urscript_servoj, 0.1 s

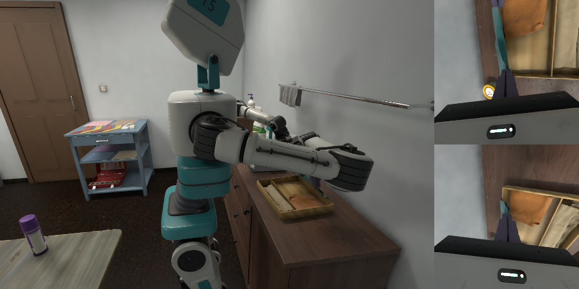R joints 81 27 -95 102 -122 64 -8, 528 -19 106, 40 24 -88, -91 6 -40, 2. L joints 76 44 -89 110 -122 71 -16, 520 152 101, 39 -10 -92, -92 -10 -38, 2. Torso joints 398. Base. Camera -10 -725 588, 14 93 -35, 99 -15 -2
servoj([1.4084, 0.4725, -1.6528, 1.7768, -2.1229, 1.1192, -0.1327]) # right
rq_move(250) # right
servoj([1.3290, 0.7721, -1.5504, 1.9154, -2.1225, 1.2388, -0.2749]) # left
rq_move(250) # left
set_torso([0.398])
set_base([0.000, 0.000, 0.0000])

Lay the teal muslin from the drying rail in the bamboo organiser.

servoj([1.3901, 0.4760, -1.6671, 1.8088, -2.1526, 1.1281, -0.0982]) # right
rq_move(255) # right
servoj([1.3041, 0.7804, -1.5635, 1.9448, -2.1537, 1.2355, -0.2454]) # left
rq_move(255) # left
set_base([0.000, 0.000, -0.0001])
